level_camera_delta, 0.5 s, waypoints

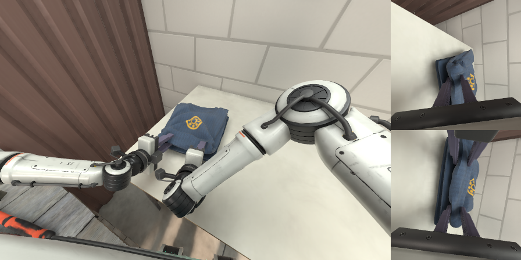R 26 435 320, 24 44 86, 15 -90 42, 29. L -111 436 366, 34 44 83, 14 -90 42, 27. Base. Head 8 46. Camera 504, 0 72 70, 100 0 0

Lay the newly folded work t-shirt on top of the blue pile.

R499496496499500500501 L498497496497500501505 B500500500 E500500
